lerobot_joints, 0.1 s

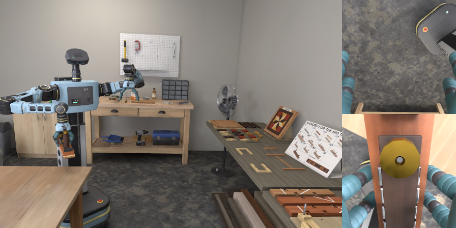R joints 67 68 -77 127 -102 88 -19, 380 -240 142, 0 0 -100, -22 -97 0, 51, tips 19 -33 130, 19 34 131, -19 34 131, -19 -33 131. L joints 116 62 -85 114 113 -110 105, 389 244 386, 0 0 -100, -65 -76 0, 112, tips 18 66 131, 19 -66 131, -19 -66 131, -19 66 131. Torso joints 713. Base. Camera 1846 -772 660, -69 69 -21, 70 71 4
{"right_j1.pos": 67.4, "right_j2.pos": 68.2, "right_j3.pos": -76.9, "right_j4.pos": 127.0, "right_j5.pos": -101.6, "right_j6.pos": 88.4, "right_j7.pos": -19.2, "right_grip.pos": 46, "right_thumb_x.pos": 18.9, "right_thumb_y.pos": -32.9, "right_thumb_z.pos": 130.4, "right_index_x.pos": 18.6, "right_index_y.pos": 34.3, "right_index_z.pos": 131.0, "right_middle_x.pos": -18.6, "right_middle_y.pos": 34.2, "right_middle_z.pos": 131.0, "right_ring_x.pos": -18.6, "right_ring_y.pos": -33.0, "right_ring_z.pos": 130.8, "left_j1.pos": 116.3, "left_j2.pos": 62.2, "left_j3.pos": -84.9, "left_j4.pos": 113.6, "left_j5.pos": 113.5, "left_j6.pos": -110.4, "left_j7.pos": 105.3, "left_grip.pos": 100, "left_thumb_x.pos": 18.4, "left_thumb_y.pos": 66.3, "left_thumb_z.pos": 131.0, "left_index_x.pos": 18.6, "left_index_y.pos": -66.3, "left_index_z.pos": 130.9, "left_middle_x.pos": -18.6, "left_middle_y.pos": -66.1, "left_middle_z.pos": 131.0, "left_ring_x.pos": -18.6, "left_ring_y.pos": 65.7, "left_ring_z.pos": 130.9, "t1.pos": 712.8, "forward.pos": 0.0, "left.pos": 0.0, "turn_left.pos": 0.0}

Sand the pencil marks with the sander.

{"right_j1.pos": 67.9, "right_j2.pos": 68.0, "right_j3.pos": -76.5, "right_j4.pos": 127.2, "right_j5.pos": -101.0, "right_j6.pos": 89.3, "right_j7.pos": -18.8, "right_grip.pos": 33, "right_thumb_x.pos": 18.8, "right_thumb_y.pos": -4.1, "right_thumb_z.pos": 120.3, "right_index_x.pos": 18.6, "right_index_y.pos": -10.4, "right_index_z.pos": 111.4, "right_middle_x.pos": -18.6, "right_middle_y.pos": -11.4, "right_middle_z.pos": 111.1, "right_ring_x.pos": -18.6, "right_ring_y.pos": 10.9, "right_ring_z.pos": 110.9, "left_j1.pos": 116.3, "left_j2.pos": 62.8, "left_j3.pos": -84.9, "left_j4.pos": 113.9, "left_j5.pos": 113.4, "left_j6.pos": -110.3, "left_j7.pos": 105.1, "left_grip.pos": 100, "left_thumb_x.pos": 18.4, "left_thumb_y.pos": 66.2, "left_thumb_z.pos": 131.1, "left_index_x.pos": 18.6, "left_index_y.pos": -66.2, "left_index_z.pos": 131.0, "left_middle_x.pos": -18.6, "left_middle_y.pos": -65.6, "left_middle_z.pos": 131.0, "left_ring_x.pos": -18.6, "left_ring_y.pos": 66.0, "left_ring_z.pos": 130.5, "t1.pos": 713.4, "forward.pos": -13.8, "left.pos": -50.5, "turn_left.pos": -3.5}
